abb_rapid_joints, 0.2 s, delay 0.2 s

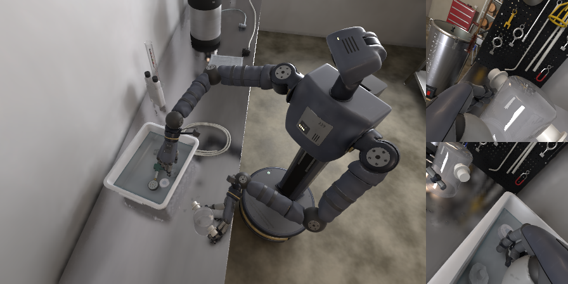R joints 63 57 -67 88 85 -48 -14, 619 -269 990, 9 7 -99, 77 63 11, 37, tips 15 11 125, 15 82 125, 7 43 74, -10 40 66, -22 40 60. L joints 38 7 -69 87 145 90 -21, 619 4 956, 88 -28 -39, -32 -95 -4, 96, tips 15 13 123, 21 -106 124, 4 -106 125, -12 -107 122, -28 -102 104. Torso joints 758. Camera 762 238 1945, -32 -45 -83, -82 57 1
T_ROB_R: MoveAbsJ [63.4,56.6,-66.7,88.4,85.2,-47.8,-14.3], vmax, fine, tool0;
T_ROB_R: g_MoveTo 36.5;
T_ROB_R: Set_thumb [14.9,11.4,124.8];
T_ROB_R: Set_index [15.1,82.4,125.5];
T_ROB_R: Set_middle [6.6,43.4,74.2];
T_ROB_R: Set_ring [-9.8,39.9,66.1];
T_ROB_R: Set_little [-21.8,39.5,59.6];
T_ROB_L: MoveAbsJ [38.2,6.9,-69.4,86.9,144.7,90.2,-21.1], vmax, fine, tool0;
T_ROB_L: g_MoveTo 96.0;
T_ROB_L: Set_thumb [15.5,12.8,122.8];
T_ROB_L: Set_index [21.2,-106.0,123.7];
T_ROB_L: Set_middle [3.6,-106.5,125.3];
T_ROB_L: Set_ring [-12.4,-106.8,121.5];
T_ROB_L: Set_little [-27.5,-101.6,103.7];
Set_torso [758.1];

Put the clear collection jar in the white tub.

T_ROB_R: MoveAbsJ [70.8,57.8,-64.4,98.9,65.6,-51.5,22.6], vmax, fine, tool0;
T_ROB_R: Set_thumb [15.0,11.4,124.8];
T_ROB_R: Set_index [15.1,82.7,125.2];
T_ROB_R: Set_middle [6.6,43.4,74.3];
T_ROB_R: Set_ring [-9.9,39.9,65.9];
T_ROB_R: Set_little [-21.7,39.6,59.7];
T_ROB_L: MoveAbsJ [28.5,15.2,-62.4,112.6,139.9,98.9,-34.2], vmax, fine, tool0;
T_ROB_L: Set_thumb [15.6,13.2,122.9];
T_ROB_L: Set_index [21.3,-106.1,123.7];
T_ROB_L: Set_middle [3.7,-106.7,125.3];
T_ROB_L: Set_ring [-12.3,-106.2,121.6];
T_ROB_L: Set_little [-28.3,-104.7,101.8];
